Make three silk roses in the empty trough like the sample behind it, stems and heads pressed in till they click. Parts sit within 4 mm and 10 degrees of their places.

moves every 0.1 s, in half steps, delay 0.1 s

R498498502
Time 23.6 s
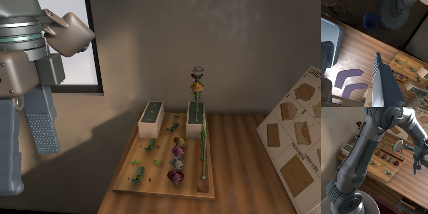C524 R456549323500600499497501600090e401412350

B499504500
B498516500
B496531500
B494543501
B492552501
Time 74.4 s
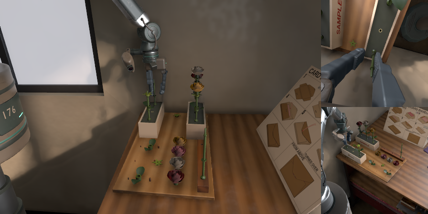C524 R491589483503600499401503514026e428456455

hold
R491494498
R484490499
R486482499
R494472499
R498458498
R497444496
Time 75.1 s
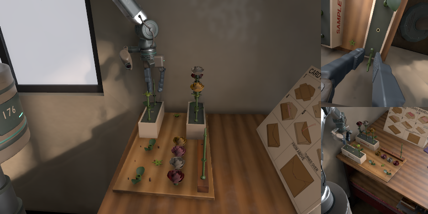C524 R489585483504600499401504514026e427453455

R497430496
R497422493500502500531
R493428465500508500500
R491444433500516502500
R491466412500524502500
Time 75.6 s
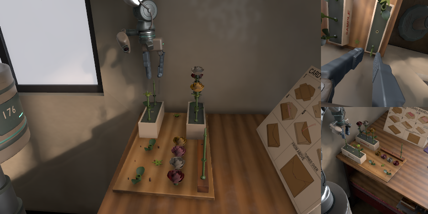C524 R488568480504600499402504517037e421441451

R488484406500526502500
R489496407500528500500
R490500410500530500500
R490506413501530502500
R489514414499530503500
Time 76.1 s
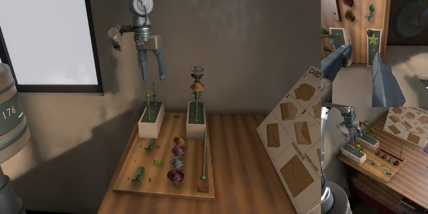C524 R486564456503600499409503541057e419433437

R490522419498530501500
R491528424500532500500
R492540430500532500500
R493552437500530500500
R497566452500530500500
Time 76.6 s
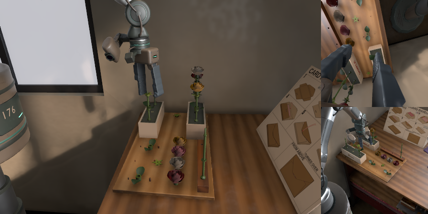C524 R484572435501600499425501566057e423434427

R499576465500530500500
R501584482500528500500
R499588494500526500500
R500584500500522500500
R499576502500516500500
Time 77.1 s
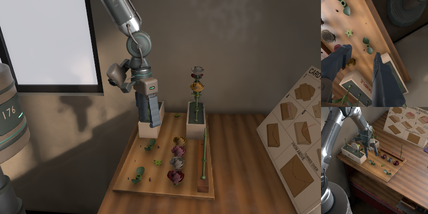C524 R484593427500600500445500583057e433448423

R497556501500510500500
R497538501
R498516499
hold
hold
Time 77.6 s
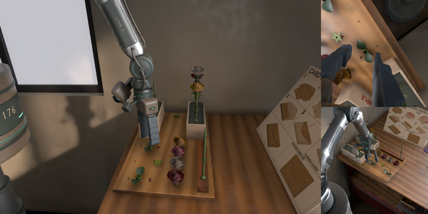C524 R485607427500600500452500588057e439460423

hold
hold
hold
R497498501
hold
R499498502
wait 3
R496516500
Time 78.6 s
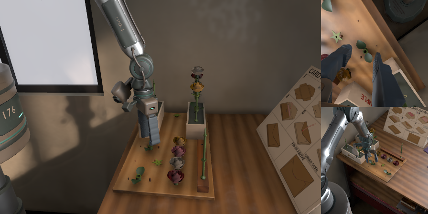C524 R485607427500600500452500588057e439460424

R496536500501502498500
R498538499
R501528498500500500491
R502514496
R501502494498500499484
